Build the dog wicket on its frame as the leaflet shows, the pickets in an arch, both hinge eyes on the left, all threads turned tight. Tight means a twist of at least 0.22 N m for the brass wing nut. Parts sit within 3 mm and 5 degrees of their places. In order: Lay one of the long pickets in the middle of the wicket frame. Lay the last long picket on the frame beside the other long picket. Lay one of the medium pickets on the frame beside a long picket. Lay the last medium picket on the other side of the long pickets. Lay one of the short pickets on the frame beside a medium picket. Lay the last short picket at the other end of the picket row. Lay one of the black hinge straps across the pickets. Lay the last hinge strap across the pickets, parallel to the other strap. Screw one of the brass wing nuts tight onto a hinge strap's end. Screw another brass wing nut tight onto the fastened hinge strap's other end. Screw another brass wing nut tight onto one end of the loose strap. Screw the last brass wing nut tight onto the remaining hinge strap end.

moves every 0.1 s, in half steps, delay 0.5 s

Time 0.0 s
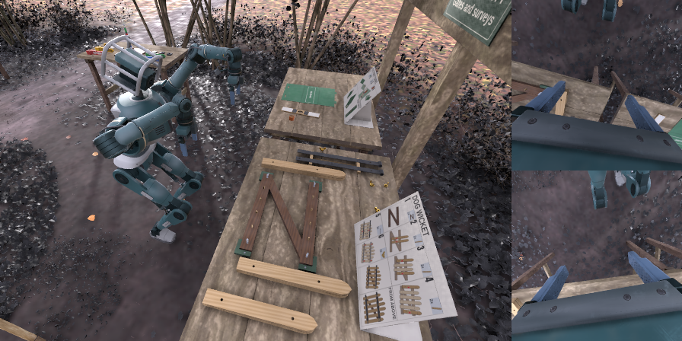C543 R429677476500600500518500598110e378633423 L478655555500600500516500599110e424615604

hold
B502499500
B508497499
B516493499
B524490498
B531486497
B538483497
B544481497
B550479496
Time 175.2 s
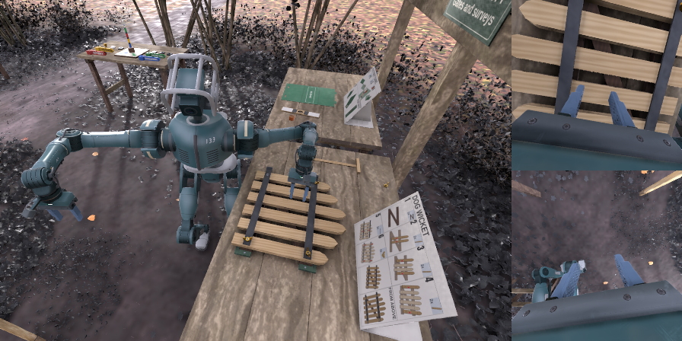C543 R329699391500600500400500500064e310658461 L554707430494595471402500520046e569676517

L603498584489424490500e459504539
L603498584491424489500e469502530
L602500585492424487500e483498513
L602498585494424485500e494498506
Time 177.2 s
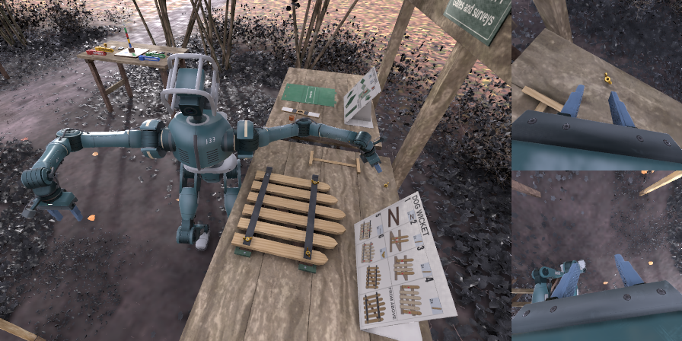C543 R329699391500600500400500500064e310658461 L660706480561579504506501400046e567677521

L499532496
hold
hold
hold
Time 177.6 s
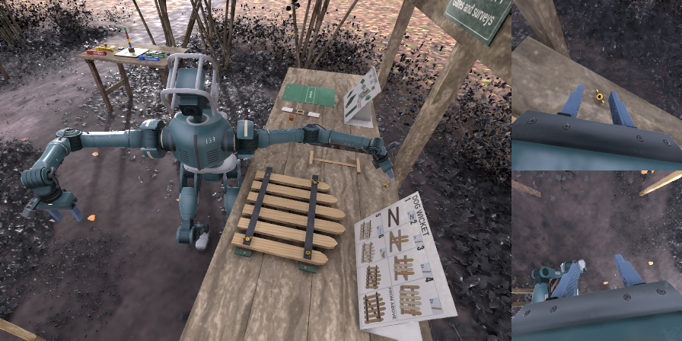C543 R329699391500600500400500500064e310658461 L674713477561579504506501400046e572675505

hold
L503510491
L508522482
L508532484501498498500
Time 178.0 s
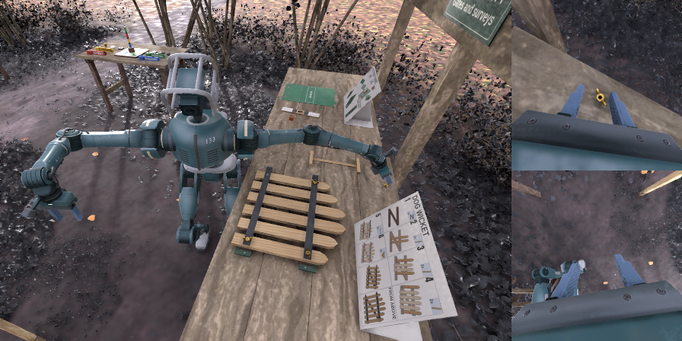C543 R329699391500600500400500500064e310658461 L674721476561579504505501400046e572676505

L504534493
L501530498500500500500
L501522498e500510494
hold
L500502500
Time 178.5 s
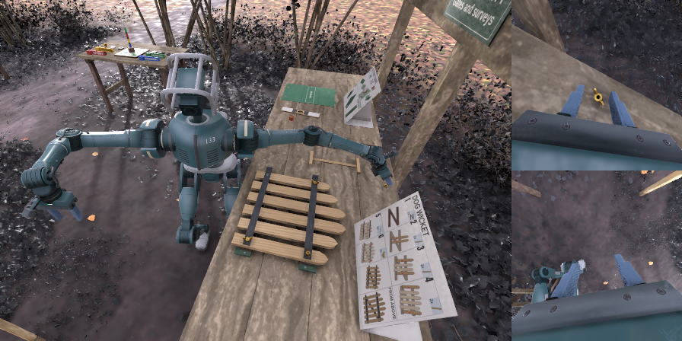C543 R329699391500600500400500500064e310658461 L675723474561579504505501400046e573676502

hold
L500502500500500500460
L500502500500500500460
L500502500500500500460
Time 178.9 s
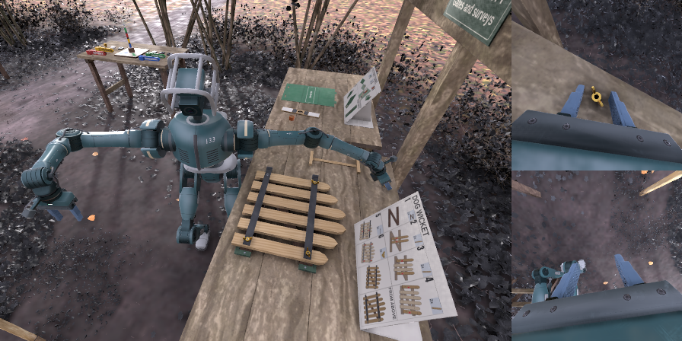C543 R329699391500600500400500500064e310658461 L676729473562579505506501400046e573677499

L501502498500500500467
hold
hold
hold
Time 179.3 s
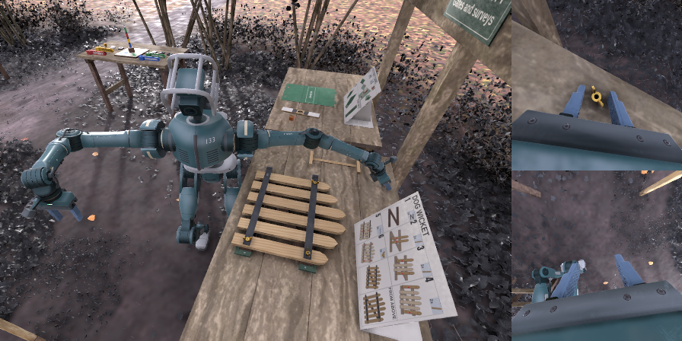C543 R329699391500600500400500500064e310658461 L676730473562579504506501400038e573677499

hold
hold
hold
L499476502
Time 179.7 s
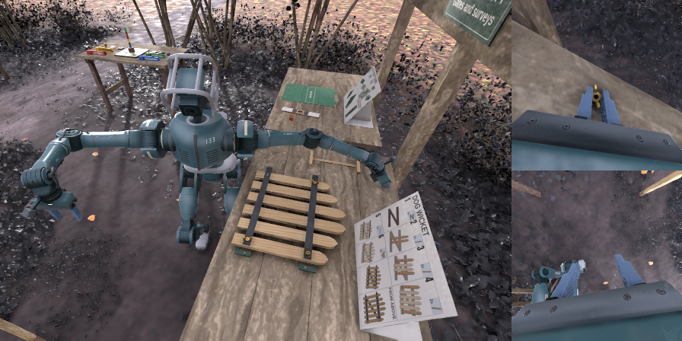C543 R329699391500600500400500500064e310658461 L676730473562579504506501400015e573677499

L499448502
L499418502
L495404502
L466420507
L438444515e479508580
L414468523e469516597
L399488525e460520598
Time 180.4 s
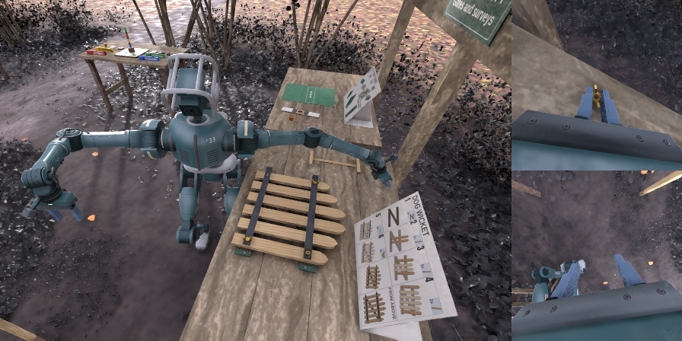C543 R329699391500600500400500500064e310658461 L676724473561579504506501400015e573676501

L390500526e453520594
L387504527e450518584
L387506527
L390506526
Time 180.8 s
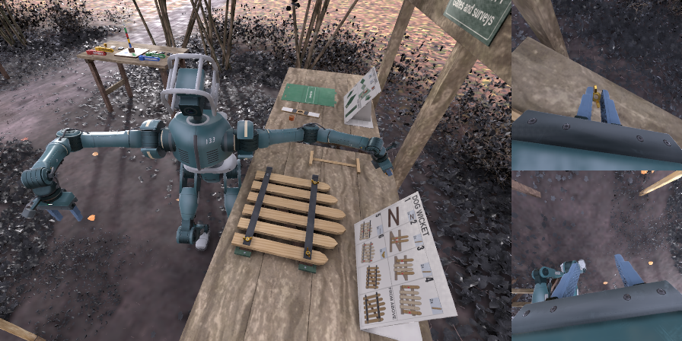C543 R329699391500600500400500500064e310658461 L669708475562578504506501400015e571675510

L406504521
L430504514e468510533
L458504507
L482504502
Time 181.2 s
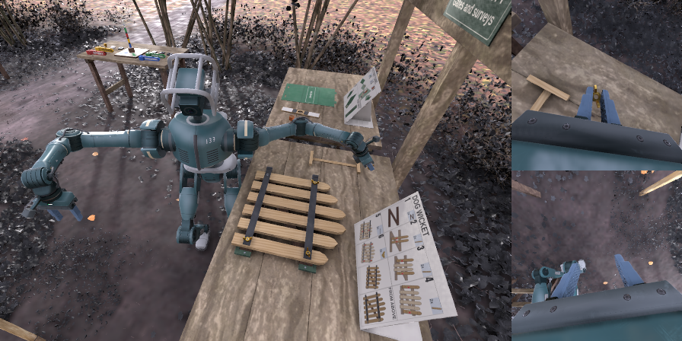C543 R329699391500600500400500500064e310658461 L646706480562578504506501400015e561679530

hold
hold
hold
B496500500
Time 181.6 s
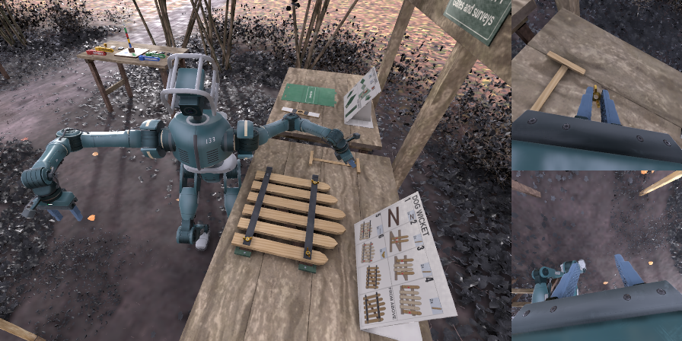C543 R329699391500600500400500500064e310658461 L627706485562578504506501400015e552681542

B486500500
B473500500
L499500504 B460501500
B450501500
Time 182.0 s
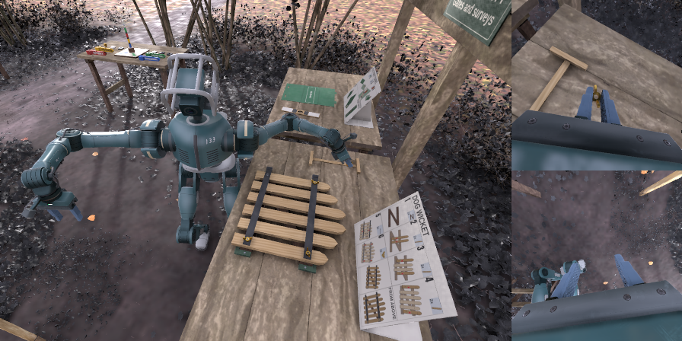C543 R329699391500600500400500500064e310658461 L624706485561579504506501400015e551682543

B443501500
B439501500
B438501500
B440501500
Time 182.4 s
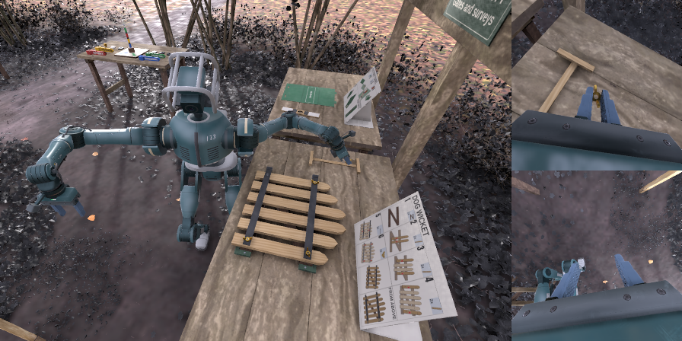C543 R329699398500600501400500500064e310658467 L624707493561579504506501400015e551682549

B445501500
B454501500
B465501500
B477500500
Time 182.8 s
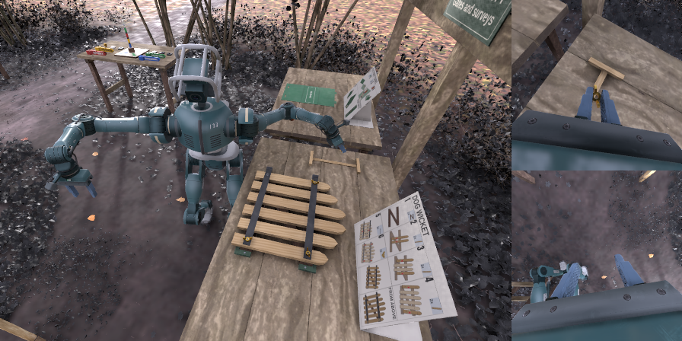C543 R329699424500600500400500500064e310658491 L624707518561579504506501400015e550682572

B489500500
B491503500
B481507500
B465512500
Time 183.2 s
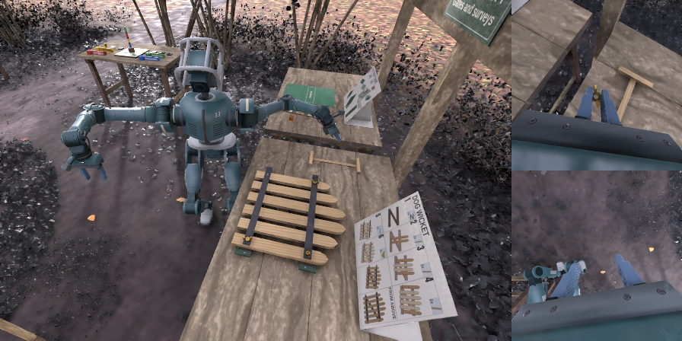C543 R329699447500600500400500500064e310658515 L624707541561579504506500400015e550682596

B454516500
B450517500
B454516499
B464512499
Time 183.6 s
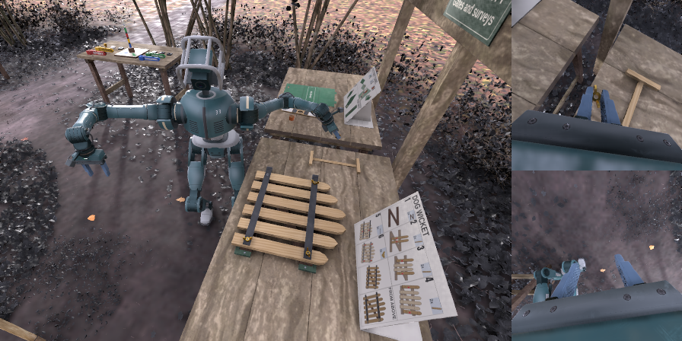C543 R330700452500600501400500500064e310658522 L625706546561579504506501400015e551682604

B479507500
hold
hold
hold
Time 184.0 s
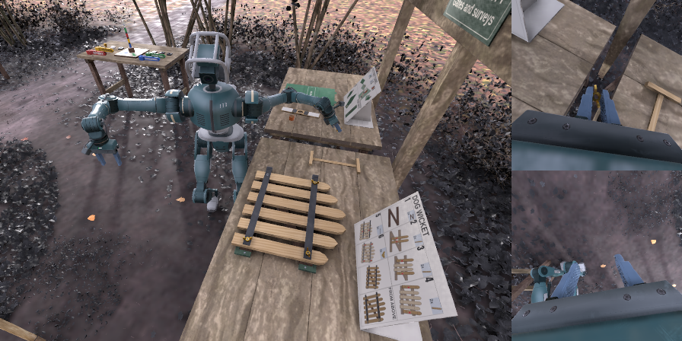C543 R336699472500600500400500500064e316658540 L631707566561579504506501400015e556682621

hold
hold
hold
L481500483
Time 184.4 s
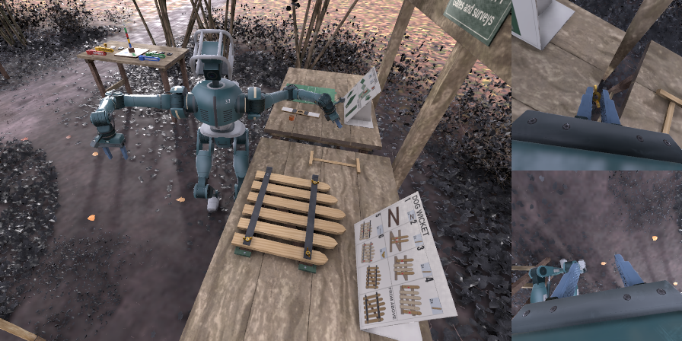C543 R339699480500600500400500500064e319658551 L634707574561579504506501400015e560682632

L457500464
L435498444
L418498432e523498476
L409500425e531502464
L408500422e539480454
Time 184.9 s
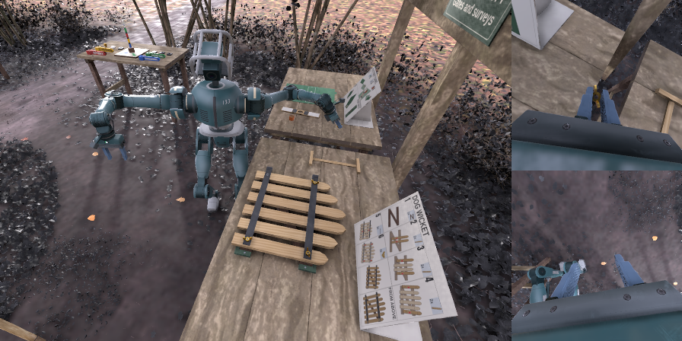C543 R338699479500600500400500500064e319658550 L634707573561579504506501400015e560682631

L407500420e545442448
Re502502501 L406500422e547424436
L406500422e547426419
L407500420e547446398
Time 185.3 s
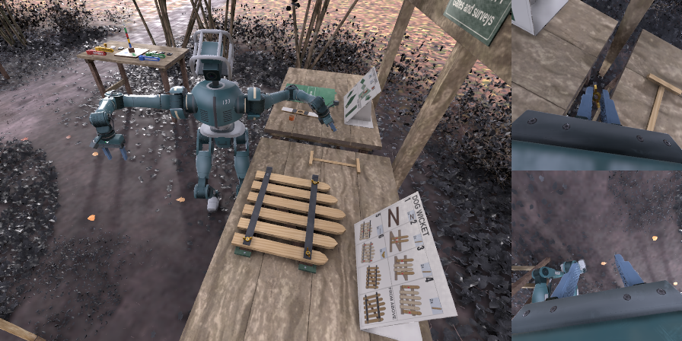C543 R339699479500600500400500500064e319658550 L620706562562579504506501400015e563681629

L407500420e544464382
L411502425e537488378
L437502449
L467500472
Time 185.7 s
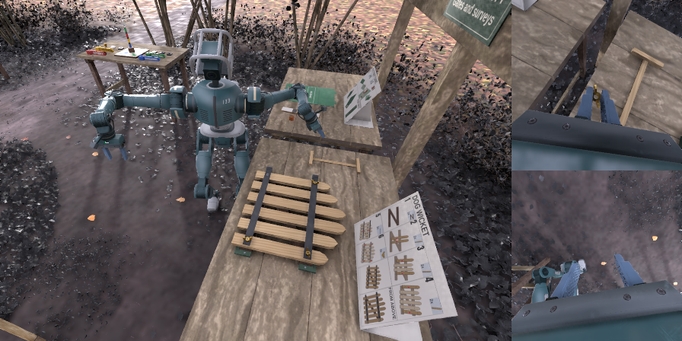C543 R339700480500600500400500500064e319658550 L601706546562578504506501400015e572671617

L482498483e505506468
L482498483e503496472
L482500483e501490471
L482502485e501490473
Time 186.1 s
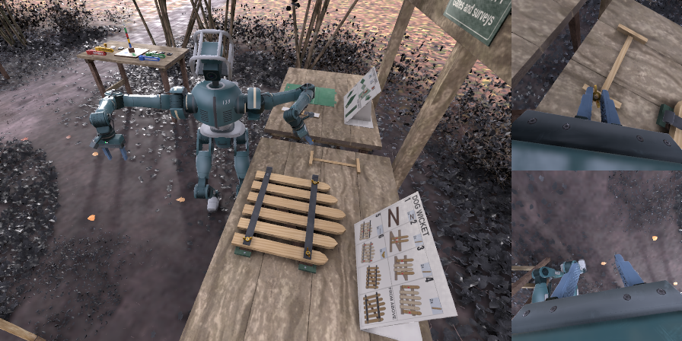C543 R339699479500600500400500500064e319658550 L581706529562578504506501400015e581663593

L482502485e499486472
L482500485e499488472
L482500485e497484472
L482500483e497484472
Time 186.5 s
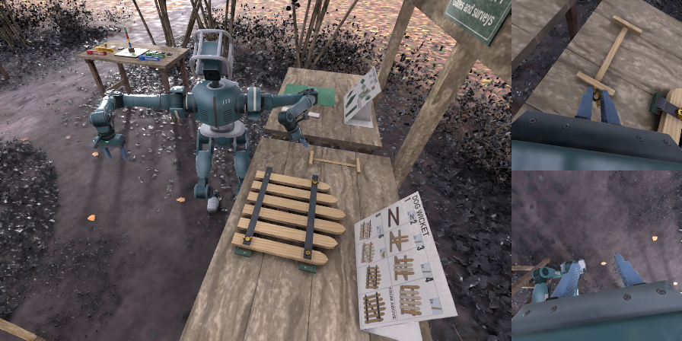C543 R339699479500600500400500500064e319657550 L575706524562578504506501400015e583665583

L479500480
L475498479
L474500478
L474500478
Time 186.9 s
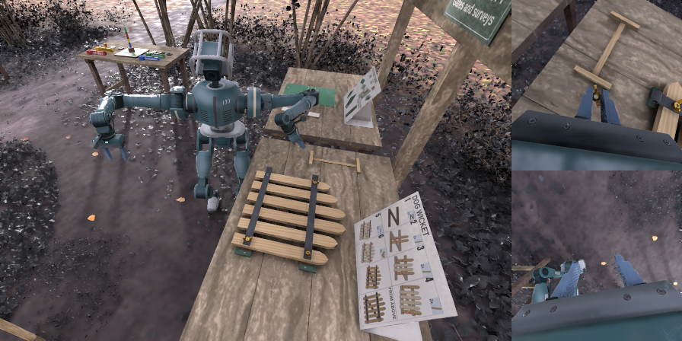C543 R339699479500600500400500500064e319658550 L571706520562578504506501400015e583663577

L474500476
L474500478
L470500475
L448498455
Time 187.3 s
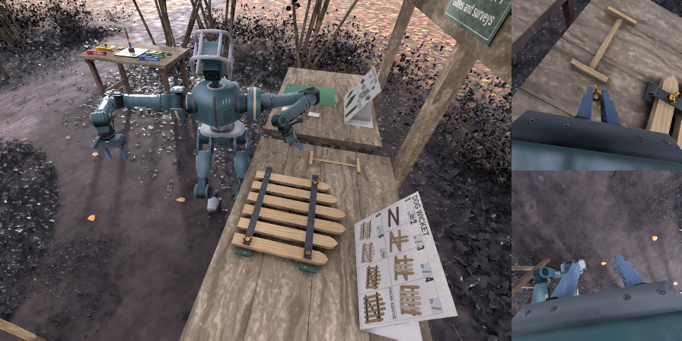C543 R339699479500600500400500500064e319658550 L566706516562578504505501400015e581655570

L421498433
L408500422500502500500e418452388
L406502422e422480395
L406502423e420492405
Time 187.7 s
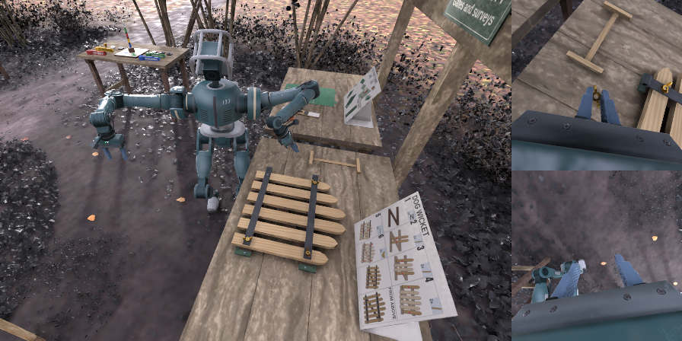C543 R339699479500600500400500500064e319658550 L560706511562578504505501400015e576643562

L409502425e421502414
L421514433e449538421
L440530448e481578430
L470544471e499578453
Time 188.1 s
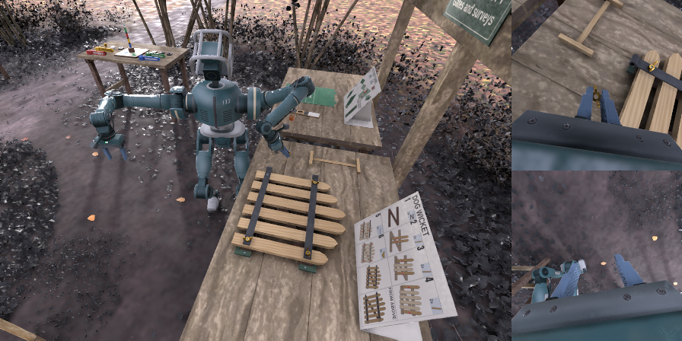C543 R338699479500600500400500500064e319657550 L545705499563578504505501400015e562631542

L495544490e503548478
L503528499
hold
hold
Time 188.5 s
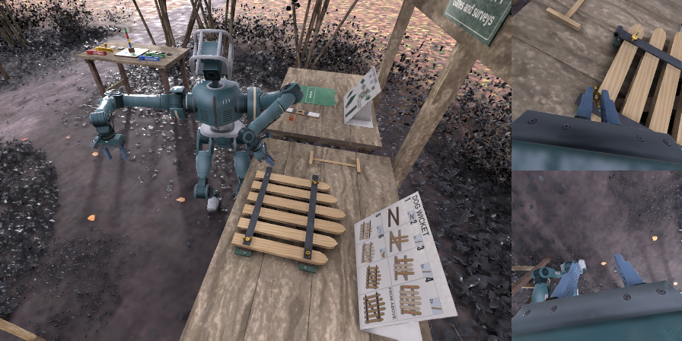C543 R338699479500600500400500500064e319657550 L525707483563578503504501400015e546634523

hold
hold
hold
L503500499
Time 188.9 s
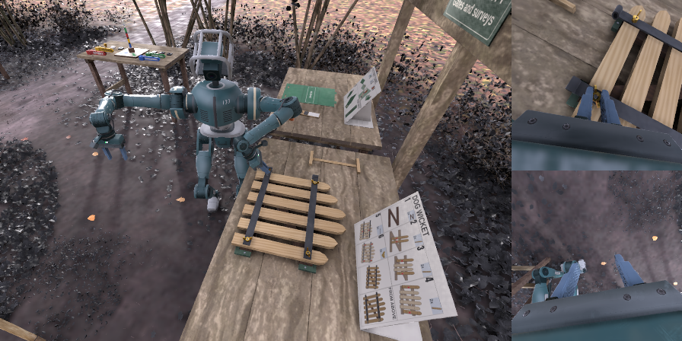C543 R339699479500600500400500500064e319658550 L521716479562578503504500400015e546645516

hold
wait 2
L500500500500502500500
L501500498500504500500
L503500497500506500500
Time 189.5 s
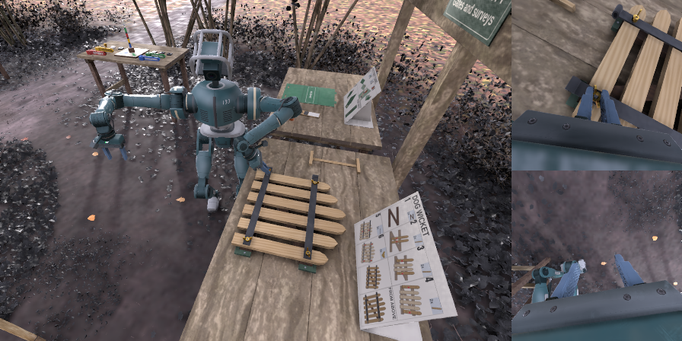C543 R339699479500600500400500500064e319658550 L522716479562578503504500400015e546645516

L503502497499508502500e502492505
L503504499499506502500e501490504
L502508501
L500510500
L500510500
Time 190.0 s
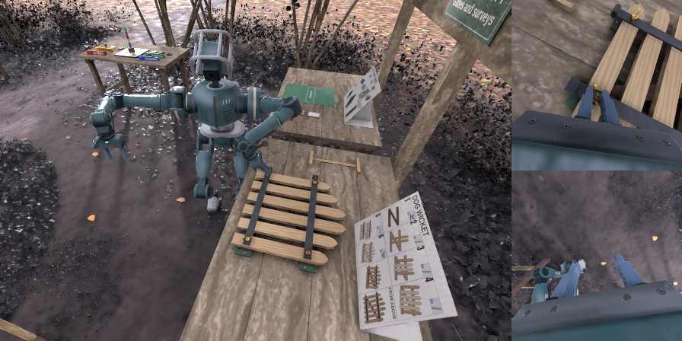C543 R339699479500600500400500500064e319658550 L522716479562578502502500400015e546645516

L500508500
hold
L500500500
hold
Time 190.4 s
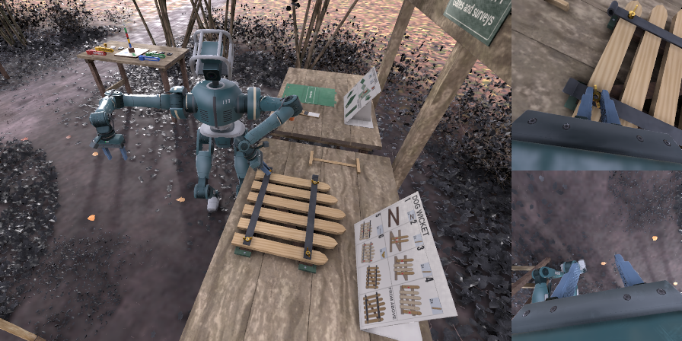C543 R339699479500600500400500500064e319657550 L522717479562579499499500400015e547644517

hold
hold
hold
hold
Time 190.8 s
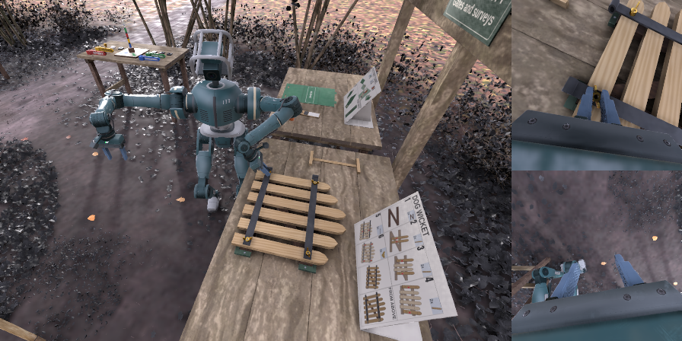C543 R339699479500600500400500500064e319657550 L522718479562579500499500400015e546645517

L498500499500500500521
L499500497
hold
hold
L499500502501502504500
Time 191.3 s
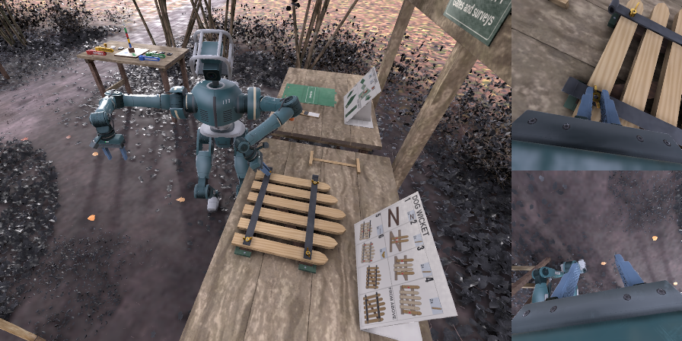C543 R339699479500600500400500500064e319657550 L522718479562579499499500400015e546644517

L499500502500502523500e530494525
L497500501501500547500
L496498499500500557500e564496560
L494496498499500559500e559496562
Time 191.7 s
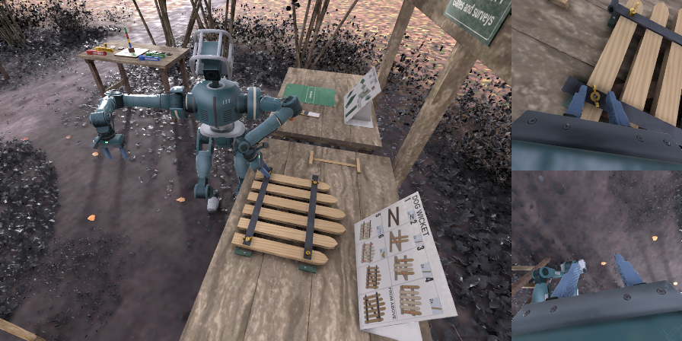C543 R339699479500600500400500500064e319657550 L522718478562579499499500400036e546644517

L492494499501500559500e553500560
L494494500500500555500e545502555
L493496502499500534500
L490498505
